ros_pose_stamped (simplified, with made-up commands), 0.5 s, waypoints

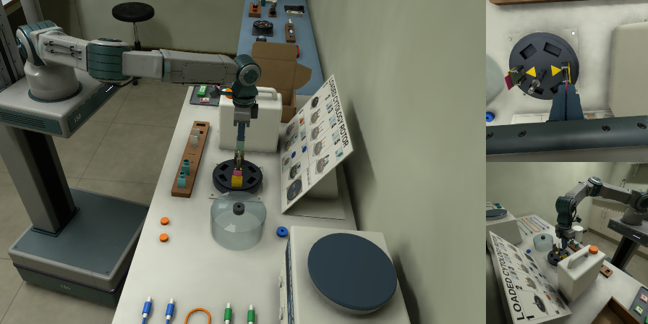R 694 6 149, 0 -1 -100, -20 98 -1, 0. Base. Camera 903 -927 857, -16 75 -65, 97 25 6
pose: {position: {x: 0.6941, y: 0.0065, z: 0.1488}, orientation: {x: 0.103, y: -0.995, z: 0.006, w: 0.001}}
gripper: {position: 0.0005}
base: {forward: 0.0000, left: 0.0000, turn_left: 0.000}

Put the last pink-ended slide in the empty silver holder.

pose: {position: {x: 0.6928, y: 0.0091, z: 0.1458}, orientation: {x: 0.103, y: -0.995, z: 0.006, w: 0.001}}
gripper: {position: 0.0038}
